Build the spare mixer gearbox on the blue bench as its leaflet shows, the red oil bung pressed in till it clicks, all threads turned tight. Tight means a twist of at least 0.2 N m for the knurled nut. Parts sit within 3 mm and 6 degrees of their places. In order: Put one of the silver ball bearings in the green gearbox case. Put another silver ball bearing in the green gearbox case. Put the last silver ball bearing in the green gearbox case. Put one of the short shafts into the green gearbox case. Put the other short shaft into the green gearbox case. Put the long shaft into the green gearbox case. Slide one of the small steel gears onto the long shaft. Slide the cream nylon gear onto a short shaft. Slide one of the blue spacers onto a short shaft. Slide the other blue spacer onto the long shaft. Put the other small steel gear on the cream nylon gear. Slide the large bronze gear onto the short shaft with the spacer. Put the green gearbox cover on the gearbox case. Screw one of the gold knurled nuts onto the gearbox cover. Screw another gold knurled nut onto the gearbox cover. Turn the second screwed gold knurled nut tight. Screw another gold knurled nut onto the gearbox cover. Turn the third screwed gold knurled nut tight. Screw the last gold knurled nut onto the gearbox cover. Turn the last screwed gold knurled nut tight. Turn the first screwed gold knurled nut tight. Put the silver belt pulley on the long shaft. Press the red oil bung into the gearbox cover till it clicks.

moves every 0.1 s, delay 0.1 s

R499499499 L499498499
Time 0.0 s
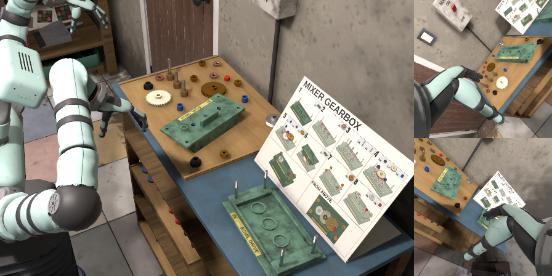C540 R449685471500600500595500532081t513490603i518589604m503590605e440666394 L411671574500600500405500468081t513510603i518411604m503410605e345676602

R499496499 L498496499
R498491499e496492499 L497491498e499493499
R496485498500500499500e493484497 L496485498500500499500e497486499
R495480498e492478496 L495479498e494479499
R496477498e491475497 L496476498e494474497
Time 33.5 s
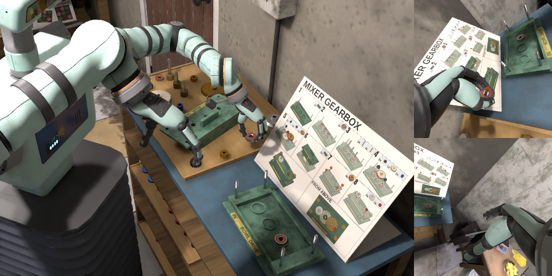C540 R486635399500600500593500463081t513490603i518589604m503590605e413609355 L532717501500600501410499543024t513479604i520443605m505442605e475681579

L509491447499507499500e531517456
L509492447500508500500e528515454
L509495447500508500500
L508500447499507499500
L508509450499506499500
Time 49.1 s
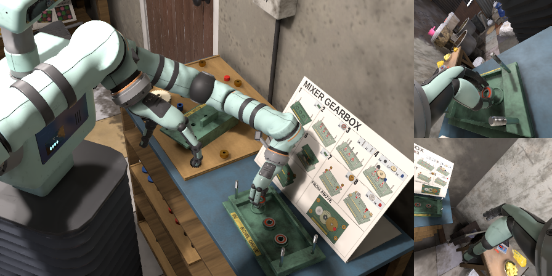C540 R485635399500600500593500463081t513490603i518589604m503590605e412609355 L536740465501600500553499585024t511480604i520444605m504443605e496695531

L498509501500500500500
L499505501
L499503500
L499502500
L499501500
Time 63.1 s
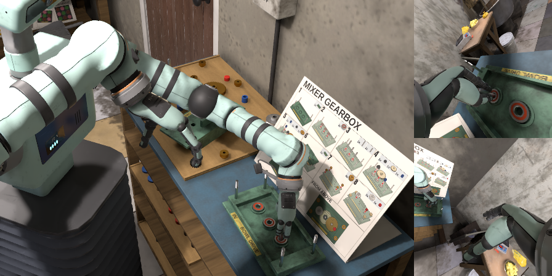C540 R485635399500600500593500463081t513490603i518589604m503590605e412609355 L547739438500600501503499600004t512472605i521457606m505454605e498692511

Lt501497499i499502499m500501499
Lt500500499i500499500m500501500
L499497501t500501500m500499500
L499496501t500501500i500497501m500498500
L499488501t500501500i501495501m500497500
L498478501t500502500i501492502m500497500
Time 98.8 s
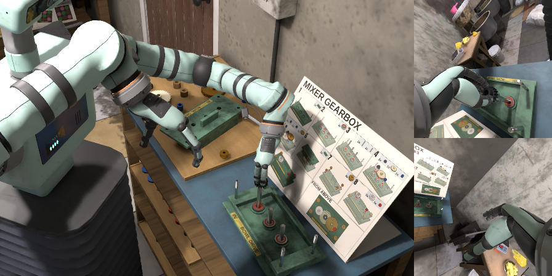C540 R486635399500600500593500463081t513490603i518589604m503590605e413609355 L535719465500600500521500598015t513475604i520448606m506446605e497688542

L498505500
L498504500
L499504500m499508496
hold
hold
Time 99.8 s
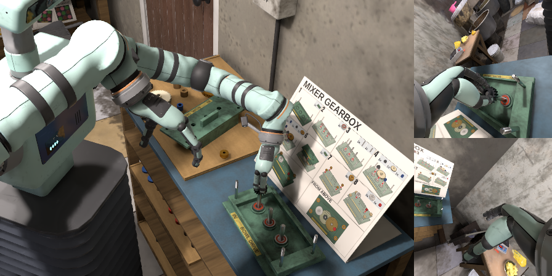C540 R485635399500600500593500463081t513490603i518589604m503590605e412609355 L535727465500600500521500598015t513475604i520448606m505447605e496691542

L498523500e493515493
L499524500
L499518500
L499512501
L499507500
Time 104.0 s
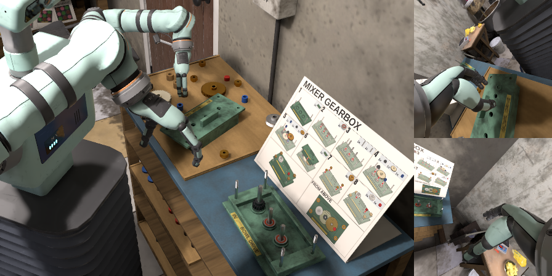C540 R485635399500600500593500463081t513490603i518589604m503590605e413609355 L479711555501600499486501599036t513485604i520436606m506437606e409677595

L470502548501495500500e466508486
L470506547501495501500e471504487
L471514545501495501500e476503488
L474522542501495501500e481508488
L479531534501495501500
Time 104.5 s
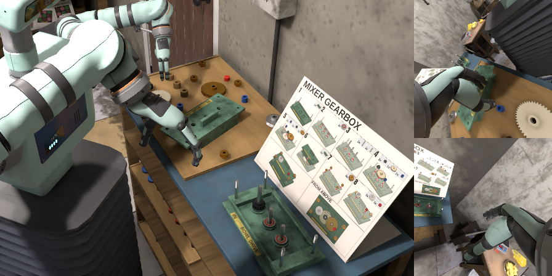C540 R485635399500600500593500463081t513490603i518589604m503590605e413609355 L463715581501600499477501597036t513485604i520436606m506437606e391679588

L484538525501495501500
L490535514501496501500
L495527506501497500500
L497515502
hold
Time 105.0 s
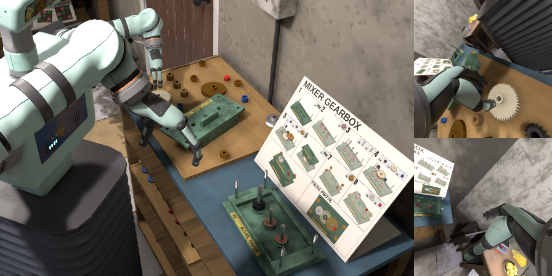C540 R485635399500600500593500463081t513490603i518589604m503590605e413609355 L456733592500600499469501595036t513485604i520436606m506437606e388690582

hold
hold
L501509499
L503519499501500500500
L502520499e506517493
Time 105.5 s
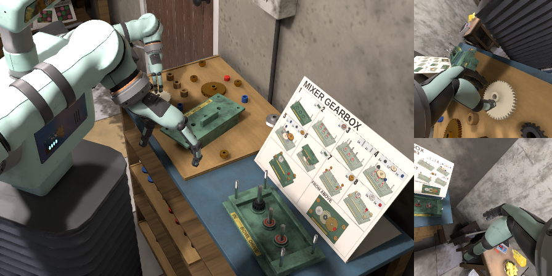C540 R485635399500600500593500463081t513490603i518589604m503590605e413609355 L456737592500600500469500595036t513485604i520436606m506437606e388692581

L500517499e506516493
L499512500
L499506500
hold
hold
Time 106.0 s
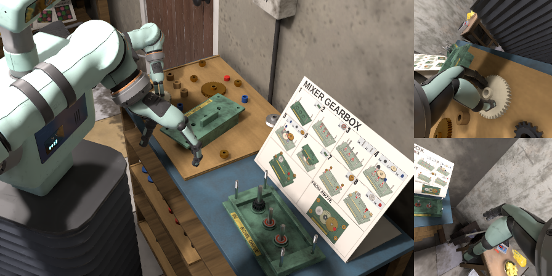C540 R485635399500600500593500463081t513490603i518589604m503590605e413609355 L457745592500600500469500595036t513485604i520436606m506437605e391698578

Lm500499500
hold
Lt500496500i500504500m500503500
Lt500495500i500506500m500505500
Lt500495500m500505500
Lt500496500i500506500m500505500
Lt500496500i500506500m500505500
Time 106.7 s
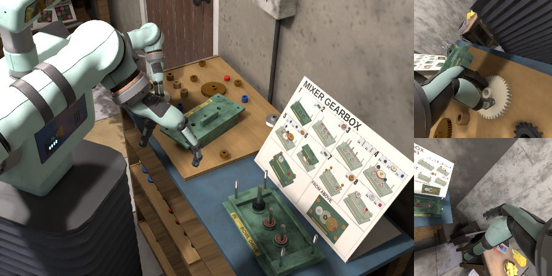C540 R485635399500600500593500463081t513490603i518589604m503590605e413609355 L456745592500600501469500595026t513480604i520441606m505441605e391698578

Lt500496500i499506500m500505500
Lt500496500i499507500m500506500
Lt500496500i500501500m500501500
Lt500495499i500503499m500503499
Lt501488496i499505497m500505497
L500498499t501484494i499508497m499508496
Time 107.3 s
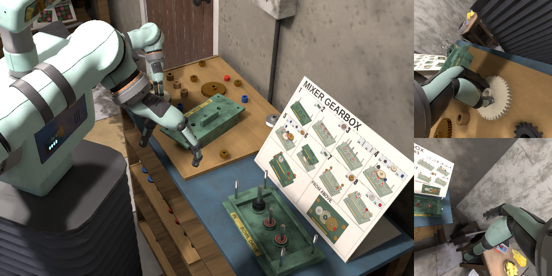C540 R485635399500600500593500463081t513490603i518589604m503590605e413609355 L456745592500600501469499595018t513477605i520447606m506446606e391698578

L500490499
L500480499500501500500t501485495i499508498m499508497
L501473496500503500500m500508497
L503468493500504500500
L508463485500506500500
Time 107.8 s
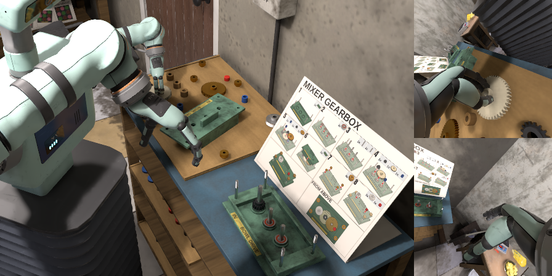C540 R485635399500600500593500463081t513490603i518589604m503590605e413609355 L457738592500600501471499596015t513475604i521448605m505447605e389693581

L513461475499507500500e505480513
L519466466499507500500
L524474459499507500500
L526482455499508500500
L527487453499508500500
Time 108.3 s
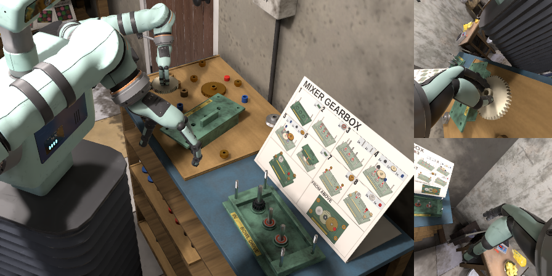C540 R485635399500600500593500463081t513490603i518589604m503590605e413609355 L466720577500600501483499599015t513475604i521448605m505447605e394683589

L527491452499507500500e537507509
L527493452499507499500
L527494452500508499500
L527494452500508499500
L528494452499507499500
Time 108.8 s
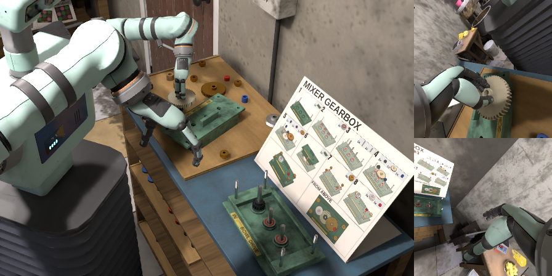C540 R485635399500600500593500463081t513490603i518589604m503590605e413609355 L481716551499600501498499600015t513475604i521448605m505447605e416684594

L528494452499507499500e556502496
L527493452499507499500
L527493452499507499500
L528494452499507499500
L528494452499508499500e557503475
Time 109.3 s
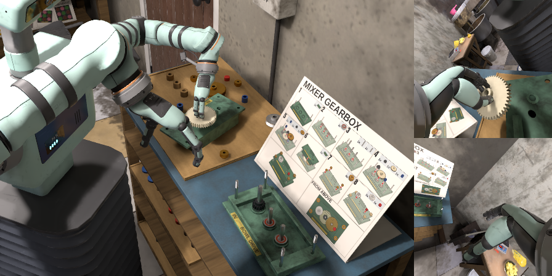C540 R486635399500600500593500463081t513490603i518589604m503590605e413609355 L497714525499600502512498599015t513475604i521448605m505447605e448682592

L527493452498508499500e553509469
L527493451498507498500e550510463
L528493451499507498500e547510459
L528493452499507499500e544508454
L527493452499507499500e540506451
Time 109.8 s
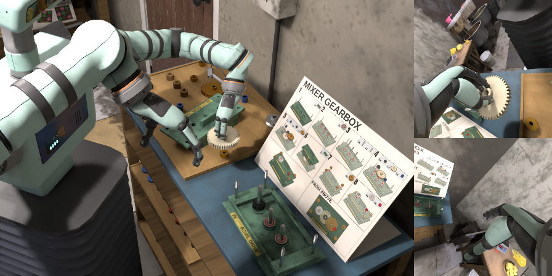C540 R486635399500600500593500463081t513490603i518589604m503590605e413609355 L513712499499600501527499596015t513475604i521448605m505447605e478685575

L527493451499508499500i498509497e536504448
L527494451499508498500
L527495451500507498500
L527498451500507499500
L527502452499507498500
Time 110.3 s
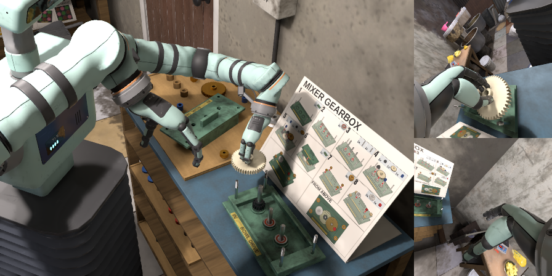C540 R486635399500600500593500463081t513490603i518589604m503590605e413609355 L529710473499600501540500592015t513475604i520448605m505447605e497686546

L525510456499507498500
L521518462500507498500
L512522476500505498500
L504521489500503498500
L500513497
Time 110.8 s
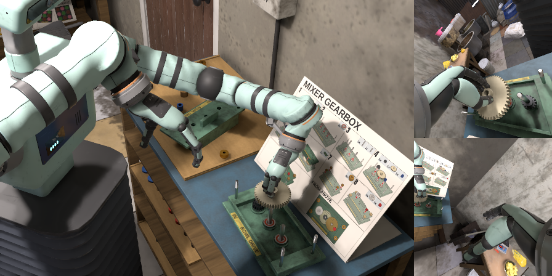C540 R486635398500600500593500463081t513490603i518589604m503590605e412609355 L542718452498600501551500586015t512475604i520448605m505447605e502683518

hold
hold
hold
L499503500
L498508500
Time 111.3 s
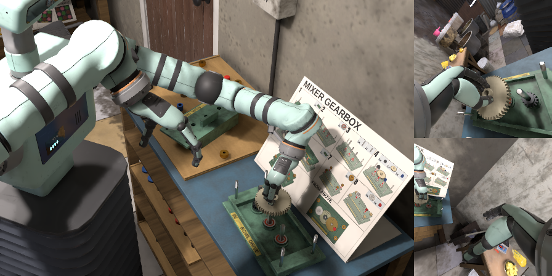C540 R485635399500600500593500463081t513490603i518589604m503590605e412609355 L542722452500600501552499585015t512475604i520448605m505447605e502685516

L498508501
L498507501
L498506501
L499504501
L499504500
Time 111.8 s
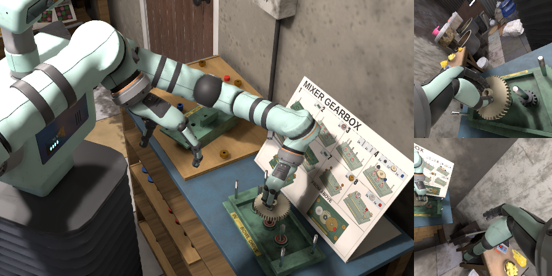C540 R485635399500600500593500463081t513490603i518589604m503590605e412609355 L542727452500600501552499585015t512475604i520448605m505447605e501687516

L499504500
L499502501
hold
hold
hold
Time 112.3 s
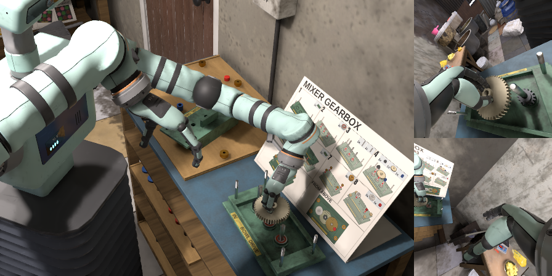C540 R485635399500600500593500463081t513490603i518589604m503590605e412609355 L542729452500600501552499585015t512475604i520448605m505447605e501688515

L498504500
L498510500
L499516501
L499519501
L499516501
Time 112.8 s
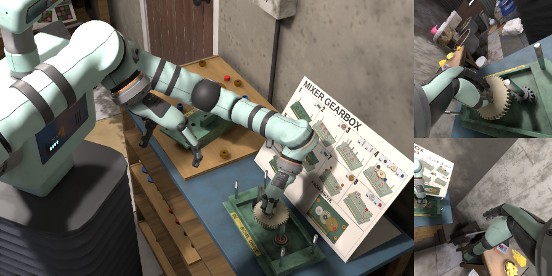C540 R485635399500600500593500463081t513490603i518589604m503590605e412609355 L542735452500600501552500585015t512475604i520448605m505447605e500690514

L499510500
L498506500
L499504501
L499501501
L499499501
